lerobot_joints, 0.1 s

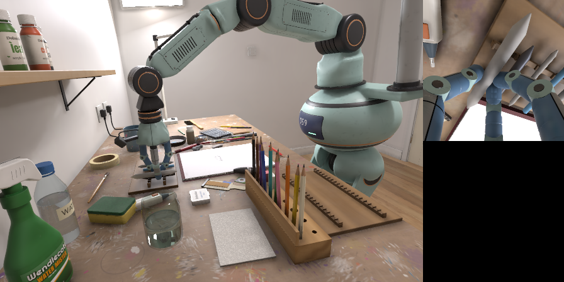R joints -13 67 52 -7 56 107, 644 139 52, 1 -7 -100, 0 -100 7, 8, tips 0 -21 150, 6 4 146, -6 4 146. Torso joints 305. Base. Camera 592 783 328, -16 -94 -30, -98 19 -7
{"j1.pos": -13.4, "j2.pos": 67.1, "j3.pos": 52.0, "j4.pos": -6.7, "j5.pos": 55.9, "j6.pos": 107.1, "grip.pos": 6, "thumb_x.pos": 0.0, "thumb_y.pos": -21.0, "thumb_z.pos": 150.1, "index_x.pos": 6.3, "index_y.pos": 4.2, "index_z.pos": 145.8, "middle_x.pos": -6.5, "middle_y.pos": 4.2, "middle_z.pos": 146.0, "t1.pos": 304.8, "forward.pos": 0.0, "left.pos": 0.0, "turn_left.pos": 0.0}

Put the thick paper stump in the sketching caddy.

{"j1.pos": -13.1, "j2.pos": 56.7, "j3.pos": 70.3, "j4.pos": -0.9, "j5.pos": 44.8, "j6.pos": 105.8, "grip.pos": 0, "thumb_x.pos": 0.0, "thumb_y.pos": -12.0, "thumb_z.pos": 147.3, "index_x.pos": -0.4, "index_y.pos": -2.2, "index_z.pos": 141.1, "middle_x.pos": 0.4, "middle_y.pos": -2.3, "middle_z.pos": 141.3, "t1.pos": 304.9, "forward.pos": -0.1, "left.pos": 0.0, "turn_left.pos": 0.0}
